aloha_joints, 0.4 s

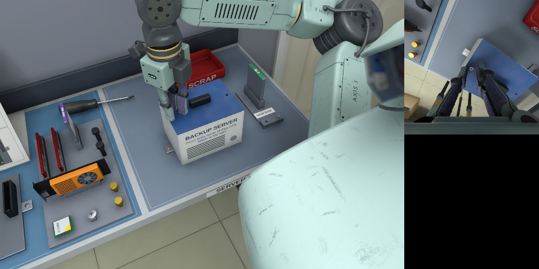R joints 45 111 -62 116 122 -104 -132, 570 124 133, 0 0 -100, 53 -85 0, 18. Torso joints 561. Camera 104 249 611, 60 -24 -77, -42 -91 -4
[0.786, 1.939, -1.078, 2.022, 2.131, -1.811, -2.299, 0.15, 0.561]

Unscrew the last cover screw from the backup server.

[0.815, 2.034, -1.126, 2.015, 2.181, -1.731, -1.349, 0.15, 0.560]
